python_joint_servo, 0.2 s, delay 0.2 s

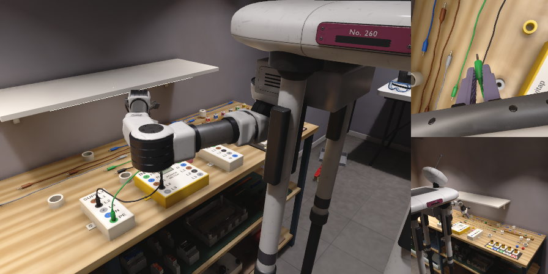R joints -84 92 91 119 91 62 24, 714 133 110, 39 -22 -90, -81 -54 -22, 11. Torso joints 676. Base. Camera -164 662 611, 64 -63 -43, -70 -71 0
arm.servo_j([-1.473, 1.609, 1.582, 2.072, 1.588, 1.083, 0.422])
arm.gripper.move(0.011)
torso.move(0.676)
base.move(0.000, 0.000, 0.000)

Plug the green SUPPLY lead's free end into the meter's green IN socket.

arm.servo_j([-1.427, 1.884, 1.600, 2.295, 1.622, 1.336, 0.426])
arm.gripper.move(0.000)
